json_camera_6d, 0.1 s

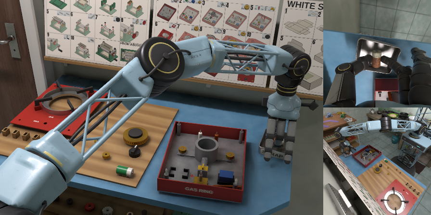R 378 103 1346, -1 86 52, -21 50 -84, 19, tips 0 -24 175, 30 99 175, 0 19 177, -30 100 175. Camera 857, 0 -84 -55
{"arm": {"position": [0.378, 0.103, 1.346], "rotation": [0.977, 0.119, -0.177, -0.213, 0.502, -0.839], "gripper": 0.019, "thumb": [0.000, -0.024, 0.175], "index": [0.030, 0.099, 0.175], "middle": [0.000, 0.019, 0.177], "ring": [-0.030, 0.100, 0.175]}}

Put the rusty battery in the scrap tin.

{"arm": {"position": [0.377, 0.110, 1.351], "rotation": [0.977, 0.118, -0.177, -0.213, 0.504, -0.837], "gripper": 0.005, "thumb": [0.000, -0.011, 0.170], "index": [0.030, 0.099, 0.175], "middle": [0.000, 0.000, 0.169], "ring": [-0.030, 0.099, 0.175]}}
